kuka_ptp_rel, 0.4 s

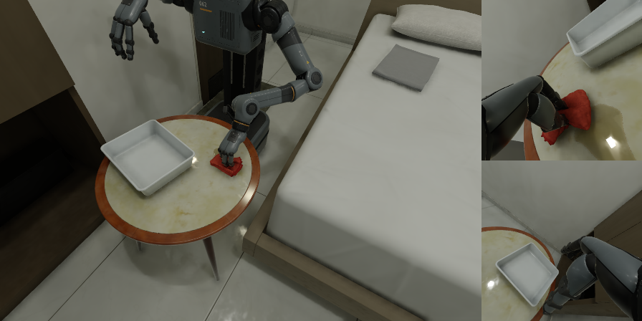R joints 96 47 -55 91 -109 96 -119, 550 7 952, 0 0 -100, 100 0 0, 96, tips 17 -13 122, 29 106 123, 6 107 125, -18 107 121. L joints -2 48 -21 118 17 -59 41, 531 289 576, 8 0 -100, -100 -1 -8, 2, tips 13 -32 124, 24 -49 125, 6 -52 126, -13 -48 121. Torso joints 401. Camera 1031 610 1285, -57 -29 -77, -49 87 3

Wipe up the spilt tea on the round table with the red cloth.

R: PTP_REL {A1 0.01, A2 -0.05, A3 -0.02, A4 -0.08, A5 -0.01, A6 -0.01, A7 -0.03}
L: PTP_REL {A1 -8.69, A2 0.37, A3 1.00, A4 7.73, A5 -4.86, A6 -0.23, A7 2.07}
L: GRIP(0.0)
